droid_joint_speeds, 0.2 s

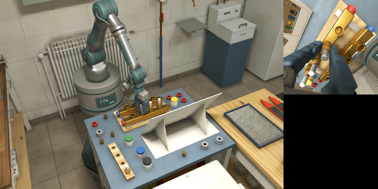R joints -16 26 122 0 32 -91, 461 125 953, 0 0 -100, -95 -30 0, 27. Torso joints 226. Base. Camera 1512 -313 1973, -72 31 -63, 43 90 -5

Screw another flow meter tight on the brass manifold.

[0.00, -0.01, 0.01, 0.00, 0.00, 0.00, 0.84, 0.000, 0.000, 0.000, 0.00]
